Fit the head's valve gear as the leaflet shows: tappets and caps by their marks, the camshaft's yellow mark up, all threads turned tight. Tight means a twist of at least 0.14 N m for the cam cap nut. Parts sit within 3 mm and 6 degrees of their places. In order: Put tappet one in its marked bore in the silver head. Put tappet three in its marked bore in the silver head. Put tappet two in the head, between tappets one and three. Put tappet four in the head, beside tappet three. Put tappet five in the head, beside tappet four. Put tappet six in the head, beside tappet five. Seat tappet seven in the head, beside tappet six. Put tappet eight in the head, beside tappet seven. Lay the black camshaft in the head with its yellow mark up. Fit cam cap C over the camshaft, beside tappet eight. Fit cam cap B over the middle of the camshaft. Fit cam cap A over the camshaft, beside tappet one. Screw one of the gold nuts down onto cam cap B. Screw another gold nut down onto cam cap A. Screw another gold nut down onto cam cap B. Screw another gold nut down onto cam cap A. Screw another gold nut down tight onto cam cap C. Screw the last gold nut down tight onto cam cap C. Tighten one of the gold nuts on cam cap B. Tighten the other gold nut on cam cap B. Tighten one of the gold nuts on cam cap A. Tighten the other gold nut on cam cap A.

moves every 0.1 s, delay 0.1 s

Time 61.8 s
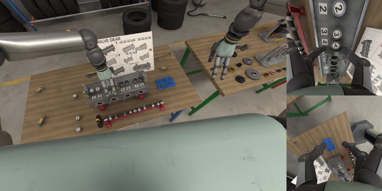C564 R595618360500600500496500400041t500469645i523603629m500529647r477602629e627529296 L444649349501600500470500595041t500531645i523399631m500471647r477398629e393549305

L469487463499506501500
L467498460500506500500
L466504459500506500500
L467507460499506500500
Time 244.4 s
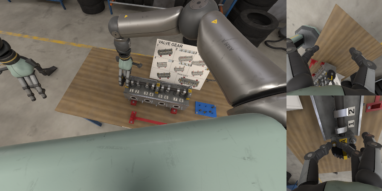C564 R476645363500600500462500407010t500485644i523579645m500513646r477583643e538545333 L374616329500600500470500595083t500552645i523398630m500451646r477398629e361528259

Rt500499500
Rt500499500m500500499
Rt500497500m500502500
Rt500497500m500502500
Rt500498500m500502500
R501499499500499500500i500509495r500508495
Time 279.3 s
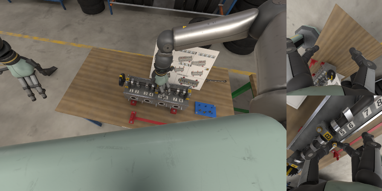C564 R521645339500600500556500417008t500487645i523578645m500513646r477578645e587543330 L373616329500600500470500595083t500552645i523398630m500451646r477398629e361528259

R501500499500552500500e498498501 Le502499503
R501500498500552500500
R501500498500552500500e500503500
R501500498500552500500e499503500
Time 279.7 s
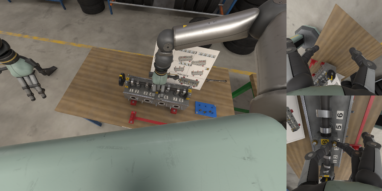C564 R521645339500600500482500402008t500486645i523578645m500512646r477578645e587543330 L373616329500600500470500595083t500552645i523398630m500451646r477398629e361527259

R500500498500552500500m500492497e496497501
R500500498500552500500
R500500498500552500500e501504501
R501500498500551500500e499499500 Le500502502
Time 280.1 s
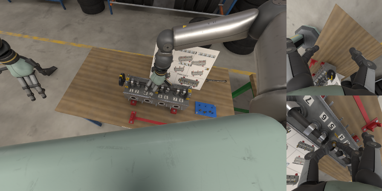C564 R521645339500600501418501443008t500486645i523578645m500512646r477578645e587544330 L373616329500600500470500595083t500552645i523398630m500451646r477398629e361527259

R500500498500551500500e497496501
R500500498500552500500
R500499498500553501500e502505499
R500499498500552501500e500497500
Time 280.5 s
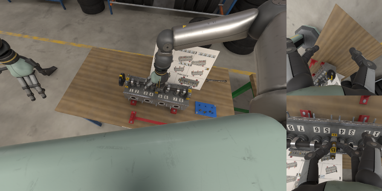C564 R522645339500600500402500517008t500485645i523578645m500512645r477578645e587544330 L373616329500600500470500595083t500552645i523398630m500451646r477398629e361528259

R500500498500551500500e497497501
R500499498500551500500
R500499498500549500500t500506498m500495499e501506500
R499499498500539500500t500502499m500498499
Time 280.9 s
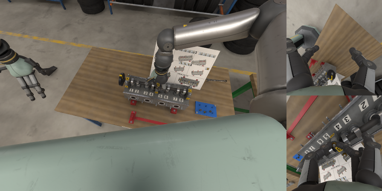C564 R522645339500600500448500586008t500486645i523578645m500512646r477578645e588544330 L373615329500600500470500595083t500552645i523398630m500451646r477398629e361528259

R500500499500525500500t500499500m500500499
R500500499500512500500m500500499
Rt500499500m500501500
Rt500499500
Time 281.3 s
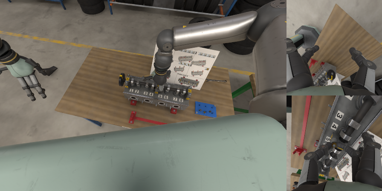C564 R521645339500600500470500595011t500484645i523578645m500514646r477578645e588546330 L373616329500600500470500595083t500552645i523398630m500451646r477398629e361528259

Rt500497500m500503500
Rt500496500
Rt500497500m500502500
Ri500512493r500512494
Ri500517490m500501501r500515491
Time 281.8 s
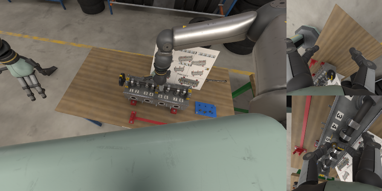C564 R521645339500600500469500595017t500481645i523578645m500516646r477578645e588546330 L373616329500600500470500595083t500552645i523398630m500451646r477398629e361528259

R502500499i500517490r500514492
R503500499i500513492m500501501r500511492
Ri500509493r500510492
Rr500505496
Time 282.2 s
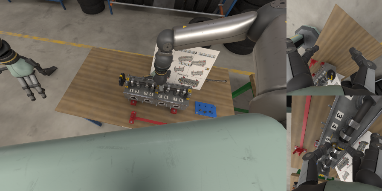C564 R522645339500600500469500595018t500480645i523596635m500517646r477595636e588546330 L373616329500600500470500595083t500552645i523398630m500451646r477398629e361528259

Ri500503497m500501500
Ri500502498r500504497
R502498499500496501500i500502498r500504497
R502496498500489501500
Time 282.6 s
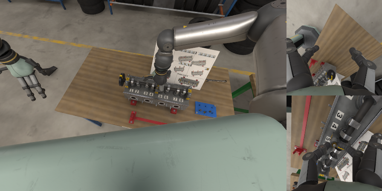C564 R522645339500600500469500595018t500480645i523597634m500517646r477599633e588546330 L373616329500600500470500595083t500552645i523398630m500451646r477398629e361528259

R501495498500476501500i500502498
R501497499500460500500r500502498e497492501
R501499499500451500500
R501500499500448500500i500504496e497492501
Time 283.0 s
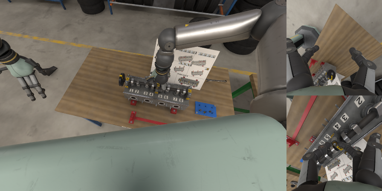C564 R522643339500600500438500578019t500480645i523595636m500518646r477601630e589543330 L373616329500600500470500595083t500552645i523398630m500451646r477398629e361528259

R501499499500448500500i500505496
R502499499500448501500e497490500
R501500499500447501500
R501500499500447500500i500504497
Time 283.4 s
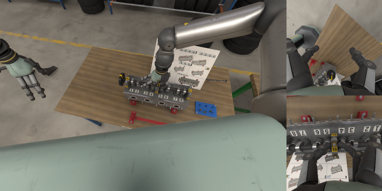C564 R522643339499600500401500511019t500480645i523596635m500518646r477602629e588539330 L373615329500600500470500595083t500552645i523398630m500451646r477398629e361527259

R501499499500448500500i500504496e495491501
R501499499500448501500i500504496
R502500499500447500500
R502500499500447500500e494490501
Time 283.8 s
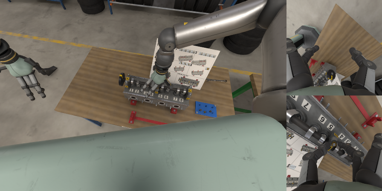C564 R522643339499600500422499437019t500480645i523600631m500518646r477602629e586535330 L373615329500600500470500595083t500552645i523398630m500451646r477398629e361527259

R501499499500448501500
R501499499500447501500
R501500499501447500500e492490501
R501499499501448500500
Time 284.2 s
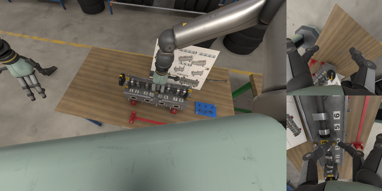C564 R522644339499600499490499400019t500480645i523602629m500518646r477602629e584532330 L373616329500600500470500595083t500552645i523398630m500451646r477398629e361528259

R501499499500447500500
R501499499500447501500
R502500499500448501500e499501500
R502500499500447500500
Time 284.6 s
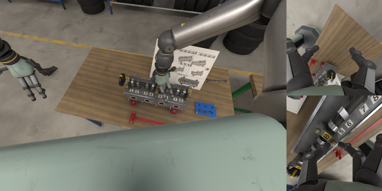C564 R522644339500600500564500423019t500480645i523602629m500518646r477602629e582528330 L373616329500600500470500595083t500552645i523398630m500451646r477398629e361528259

R501499499500447500500e499499500
R500499499500448501500e501503500
R501499499500448500500
R501499500500447500500e498499501
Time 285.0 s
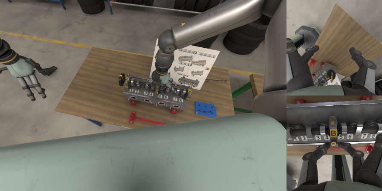C564 R522644339499600500600501491019t500480645i523602629m500518646r477602629e582528330 L373616329500600500470500595083t500552645i523398630m500451646r477398629e361528259

R501500499500455500500t500505499m500497500e502505501
R502502499500468501500t500506499m500496500
R502502499500482501500t500506500
R501501499500493500500t500505500m500496500
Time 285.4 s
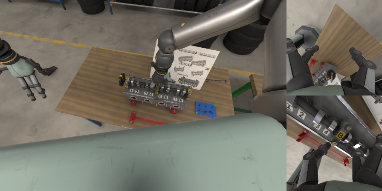C564 R522644339499600500585500553015t500483645i523602629m500516646r477602629e582529330 L373616329500600500470500595083t500552645i523398630m500451646r477398629e361528259

Rt500499500m500496500
Rt500502499m500498499
R501500499500504500500t500505498i500498502m500493497r500497502
R501500499500512500500t500509497i500495504m500488495r500494505
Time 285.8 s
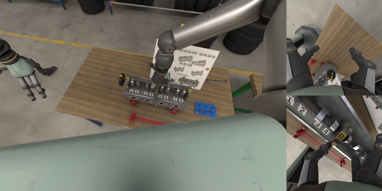C564 R522645339500600500581500559011t500485645i523602629m500514647r477602629e582529330 L373616329500600500470500595083t500552645i523398630m500451646r477398629e361528259

R501499499500525500500t500510496i500494505m500486494r500494505
R501499499500540500500t500510496i500494505m500486494r500494505
R501499500501550500500t500510496i500494505m500485494r500494505
R501499501501554500500i500493505r500493505
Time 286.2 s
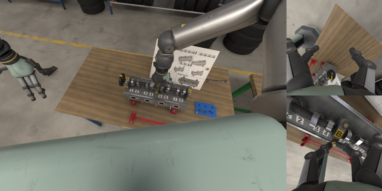C564 R522645338500600499597501526007t500486645i523597634m500512646r477596634e583531330 L373616329500600500470500595083t500552645i523398630m500451646r477398629e361528259

R502499501500554500500i500493504r500493504e503508500
R502499501500553500500i500493504r500493504
R502499501500553499500i500493504r500493504
R503500501500554499500t500511496i500493504r500493504
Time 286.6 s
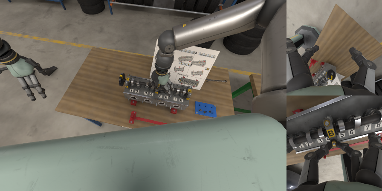C564 R522645338499600500586501449007t500486645i523589639m500511646r477588640e586535330 L373616329500600500470500595083t500552645i523398630m500451646r477398629e361528259

R504500500500554499500i500493504r500493504
R504499500501554499500i500493503r500494503e503507500
R504499499500554499500e502506500
R505500499500554499500e502507500
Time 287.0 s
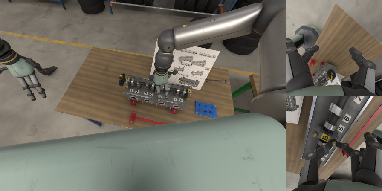C564 R521644339499600500523500403007t500486645i523581643m500511646r477581644e587540330 L373616329500600500470500595083t500552645i523398630m500451646r477398629e361528259

R505500498500554500500
R505500497500554500500
R504500497499554499500
R504500496499553499500e497499501
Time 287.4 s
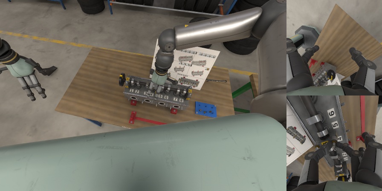C564 R522644339499600501446500416007t500486645i523578644m500511646r477579645e589543329 L373616329500600500470500595083t500552645i523398630m500451646r477398629e361528259

R504500496499554499500e497495501
R503500495499554500500e498499500
R503500495499553500500e502504500
R502500495499553500500e498499500
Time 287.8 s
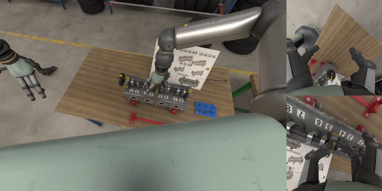C564 R522644339499600500402499481007t500486645i523578644m500512646r477579645e589543329 L373616329500600500470500595083t500552645i523398630m500451646r477398629e361528258

R501500495499553500500e497499501 Le501502503
R500499495499554500500e499505500
R500499495500554500500e501508500
R500501496500553500500t500508497m500490496e500510500 Le501501504
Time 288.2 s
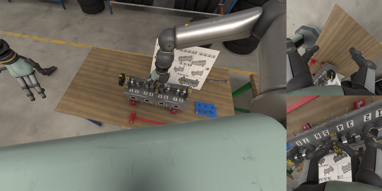C564 R522644339499600500418499557006t500487645i523578644m500511646r477579645e589543329 L373615329500600500470500595083t500552645i523398630m500451646r477398629e360528259

R501502498499545500500t500503499m500495498e501508500
R502504499499532500500t500496501m500502501 Le502496503
R502504498500518500500m500503501
Rt500496501
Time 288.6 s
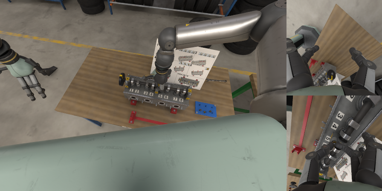C564 R522643339499600500470500595002t500490644i523578644m500510645r477579645e590546330 L373616329500600500470500595083t500552645i523398630m500451646r477398629e361528259

R502503498t500497501m500504501
Rt500496501i500502499r500502499
Rt500494501i500503499m500505501r500503499
Rt500493500m500504501
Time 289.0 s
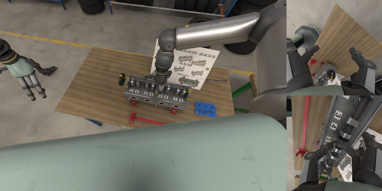C564 R522644339499600501476499597010t500486645i523578644m500514646r477579645e590546330 L373616329500600500470500595083t500552645i523398630m500451646r477398629e361527259

Rt500496500m500504501
R501499499500496500500i500508496m500501500r500507496
R501497499499489499500i500514492r500512493e493488502
R501497499499476499500i500516490r500513492e491483503
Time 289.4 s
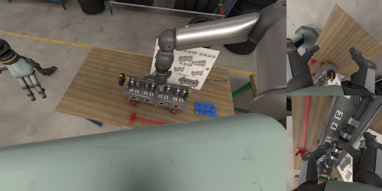C564 R522644339499600500474500596020t500480645i523582643m500518646r477583643e589546330 L373616329500600500470500595083t500552645i523398630m500451646r477398629e361527259

R501498499500460500500i500513491r500511492
R501499499500450501500i500509493e495489501
R503501498500447500500r500504497
R502498500500447500500i500503497
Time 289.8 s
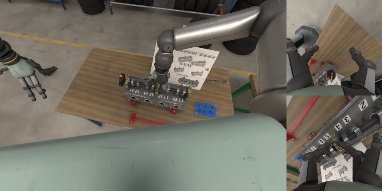C564 R522645338500600500428500570019t500480645i523599632m500517646r477595636e587541330 L373617329500600500470500595083t500552645i523398630m500451646r477398629e361528259

R501499499499448501500i500502498r500505496
R501499499499447501500
R501500499500447500500r500504496
R501500499500448500500r500504496
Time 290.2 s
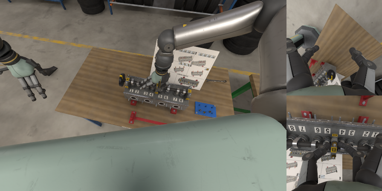C564 R522644339500600499401500487019t500480645i523602629m500517646r477599632e586538330 L373617329500600500470500595083t500552645i523398630m500451646r477398629e361528259

R501499499500447501500
R501499499500447501500e496491500
R502500499500447500500
R501499499500447500500
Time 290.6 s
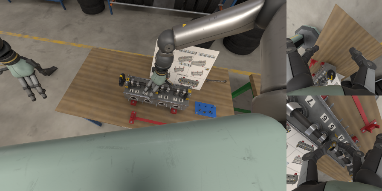C564 R522644339500600500432500427019t500480645i523602629m500517646r477599633e585535330 L373617329500600500470500595083t500552645i523398630m500451646r477398629e361528259

R501499499499447501500e493491500
R501500499499447501500
R501499499500448501500
R502499499500447500500e492490500
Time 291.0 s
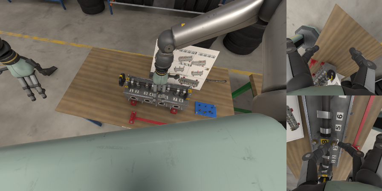C564 R522644339500600499505499400019t500480645i523602629m500517646r477599633e583531330 L373616329500600500470500595083t500552645i523398630m500451646r477398629e361528259

R501499499500447500500
R501500499500447501500e496497500
R501500499500448501500e504505500
R502500499499447500500
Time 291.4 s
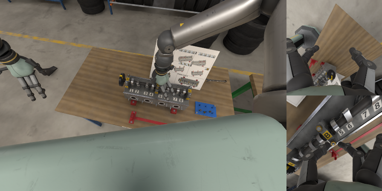C564 R522644339500600500575500434019t500480645i523602629m500517646r477599633e580527330 L373616329500600500470500595083t500552645i523398630m500451646r477398629e361527259

R502499499499447500500e499502501
R501498500500447501500e502503500
R501500499500447501500
R501500499500454501500t500503500m500498501
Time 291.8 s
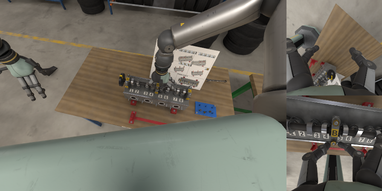C564 R522644339500600500599500517019t500480645i523602629m500517646r477599633e581527330 L373616329500600500470500595083t500552645i523398630m500451646r477398629e361527259

R501501499500468500500t500505500m500496501
R501502499500483500500e500506502
R501501499500493500500t500505500m500494500
Rt500501500m500498499
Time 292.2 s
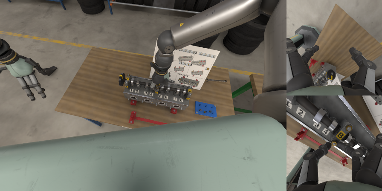C564 R522644339500600500584500555013t500484645i523602629m500515647r477599633e580528330 L373616329500600500470500595083t500552645i523398630m500451646r477398629e361527259

Rt500503498i500499501m500493497r500503497
R500499499500505501500t500507497i500495504m500489495r500499500
R500499499500512501500t500509496i500494505m500486494r500496503e505509500
R501499499500525500500i500494505r500495504
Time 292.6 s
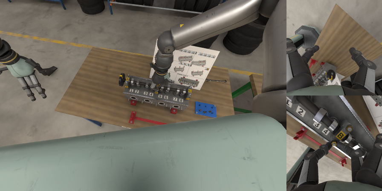C564 R522645339500600500584500554010t500485644i523601630m500513646r477598633e581529330 L373616329500600500470500595083t500552645i523398630m500451646r477398629e361527259

R501499499501540500500t500509497i500494505m500485494r500496503
R500499501501549500500t500509496i500493505r500498502
R501499501501553499500i500493505r500498501
R501499501501554499500t500510496i500493504e502508501
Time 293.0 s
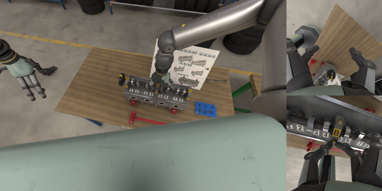C564 R522644338500600499600500504006t500486644i523594636m500511646r477590639e584533331 L373616329500600500470500595083t500552645i523398630m500451646r477398629e361527259

R502500501501554500500i500493504r500498501
R503499502500554500500i500493504r500496502
R503499501500554499500i500493504r500495503
R504499501501554499500i500493504r500495503e502506500
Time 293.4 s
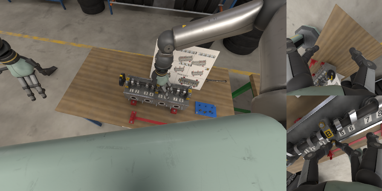C564 R522645338500600499573500431006t500486644i523585641m500511646r477588640e586538331 L373616329500600500470500595083t500552645i523398630m500451646r477398629e361527259

R504500500501554499500r500495502e501501500
R505500500500554499500e501503500
R505500499500554499500e502508500
R506501498500553499500r500496502e501508500
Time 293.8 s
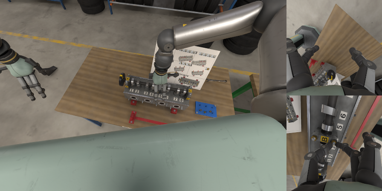C564 R521644339500600500491500400004t500487644i523579645m500510646r477581644e587540330 L373616329500600500470500595083t500552645i523398630m500451646r477398629e361527259

R505502498500554499500t500504499i500501499m500495499r500498501
R505503498500554499500t500499501i500505497m500497499r500503499
R504504498500554499500t500499501i500507496m500496499r500507497e500511500
R503504498499554499500e500504501
